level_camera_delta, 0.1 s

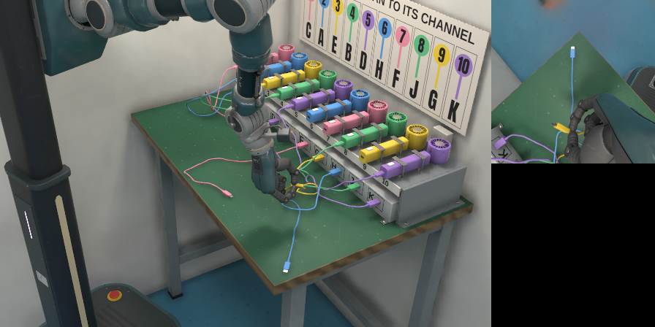R 116 790 1106, 71 58 40, -34 78 -53, 0, tips 18 41 107, 22 54 109, 7 45 62, -11 44 55, -22 42 50. Base. Camera 892, 0 55 83, 100 0 0

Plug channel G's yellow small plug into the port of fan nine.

R503499502505493499500t501510494i499489493m500500501r500500500l500500500 B500500500
